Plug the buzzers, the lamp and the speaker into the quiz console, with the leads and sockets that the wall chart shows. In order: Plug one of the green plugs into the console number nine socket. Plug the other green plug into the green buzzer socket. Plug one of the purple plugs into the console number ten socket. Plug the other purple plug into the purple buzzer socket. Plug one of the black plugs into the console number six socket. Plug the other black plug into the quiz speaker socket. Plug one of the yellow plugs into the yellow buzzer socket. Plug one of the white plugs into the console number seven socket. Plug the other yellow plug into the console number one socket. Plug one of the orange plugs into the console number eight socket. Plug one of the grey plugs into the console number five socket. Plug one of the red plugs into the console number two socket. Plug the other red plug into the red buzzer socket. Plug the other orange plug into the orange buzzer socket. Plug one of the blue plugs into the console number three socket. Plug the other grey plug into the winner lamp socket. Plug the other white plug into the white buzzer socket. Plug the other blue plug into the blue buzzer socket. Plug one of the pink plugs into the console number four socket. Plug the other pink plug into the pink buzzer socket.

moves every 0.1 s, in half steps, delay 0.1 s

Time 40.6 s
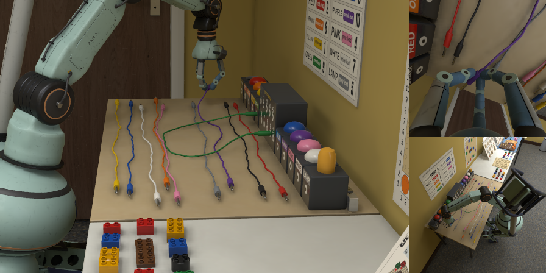C517 R508616777503600500400503498007t500486645i508508644m496508642e451534715

R516450407499534501500t500526483i474482478m520483481
R516474399500534503500t500529481i472480474m522481477
R516492393500534503500
R515504391499532501500t500527483i474481477m520482480
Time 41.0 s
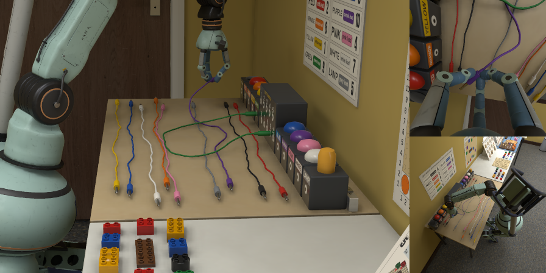C517 R512608756502600500403501524007t500487645i508508643m496508642e447526703

R515506394499532501500t500527482i474481476m521482479
R515508391499534501500t500528481i472480474m522481477
R517508390499534501500
R515506394499532501500t500526484i475482478m520482481
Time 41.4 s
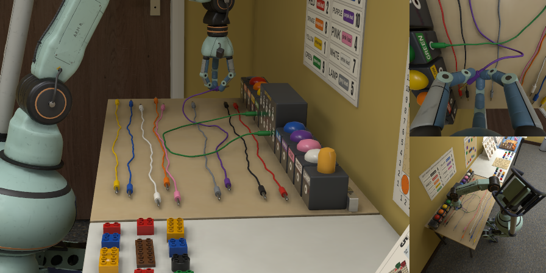C517 R515609733501600500412500547007t500487645i508508643m496508642e443521693

R516506393499532501500t500528481i473480474m523481477
R515508394499532501500
R515508394499534501500t500527483i475481477m520482480
R515506394499534501500t500527482i474481476m521482479
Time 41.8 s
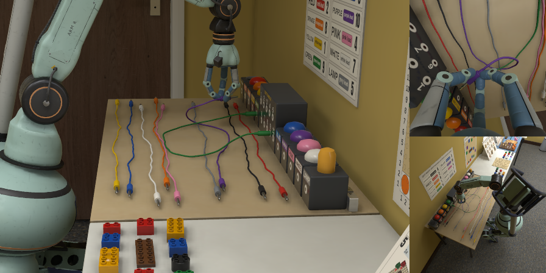C517 R518611712499600501424499565007t500487645i508508643m496508642e441519687

R516508393497532500500t500528481i473480474m522481477
R518510394497532500500
R521514394499534501500
R530522402497532503500
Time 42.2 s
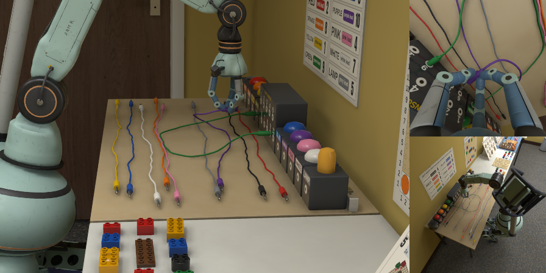C517 R522613686499600501445499583007t500487645i508508643m496508642e442519684

R539532407496532501500
R543538426497528500500
R541538447497522500500
R532530467497512500500t500527483i475481478m520482480
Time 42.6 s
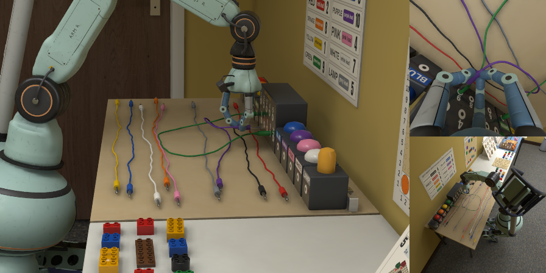C517 R530619668497600500465499594007t500487645i508508643m496508642e451523679

R519520479t500524485i478483481m518484483
R507510490t500521488i481485485m514486487
R503502497
hold
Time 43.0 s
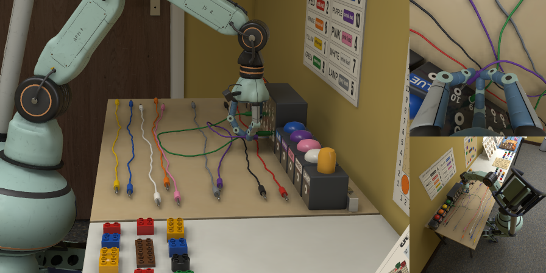C517 R534623664497600499468500595007t500487646i508509644m496508642e457527677

hold
R507504504502500496500
R514506506502502493500
R517504503
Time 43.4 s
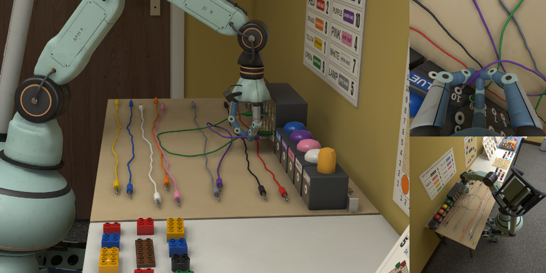C517 R535624665499600500468500595007t500486646i508509644m496508642e457527677

R516502502
R511502500
hold
hold
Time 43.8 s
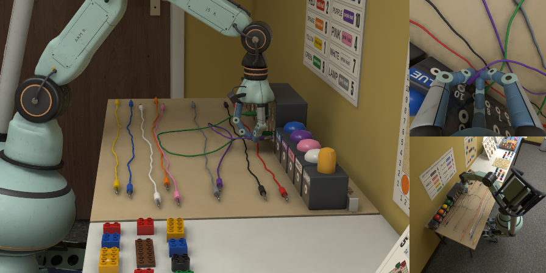C517 R538624665500600500469500595007t500486646i508509644m496508642e459528677

hold
R507498502
R516500502
R518500502
R520500500500500497500t500523486i480484483m515485486
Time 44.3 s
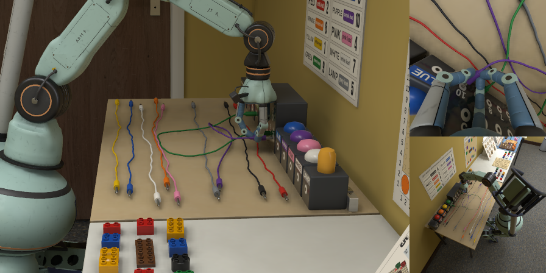C517 R540624665500600500469500595007t500486646i508509644m496508642e460529677

R520500500502500487500t500525484i477482480m518483483
R518500502503500477500t500528482i474480476m520481480
R521498502503500472500t500529480i472479473m520480478
R523498503503500472500
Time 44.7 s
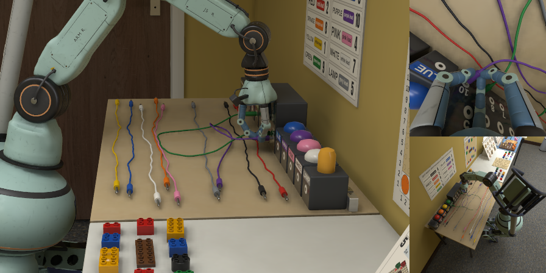C517 R542624665511599502469502595007t500487646i509509644m498509642e458528677

R523498503503500475500i471480473m521480477
R523498503502500479500
R513498502500502486500
R503498503
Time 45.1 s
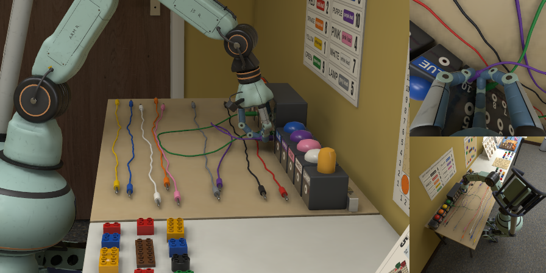C517 R544624665526596503469505595007t500487645i509509643m499509641e453524677

R501498501
hold
hold
R501498501500500497500t500527483i474482478m519484481
R499498501500500494500t500513492i488489491m507492493
